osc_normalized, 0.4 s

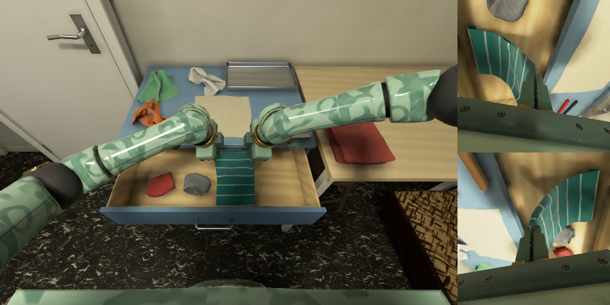R 526 -71 847, 33 20 -92, -94 1 -33, 2. L 526 41 846, 33 -21 -92, 94 -1 34, 2. Base. Head 0 54. Camera 139 0 1366, 59 0 -81, 0 -100 0

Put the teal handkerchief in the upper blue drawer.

[0.178, -0.002, -0.182, -0.004, -0.159, 0.002, 1.00, 0.179, -0.002, -0.180, 0.006, -0.153, -0.005, 0.99, 0.000, 0.000, 0.000, 0.000, 0.000]
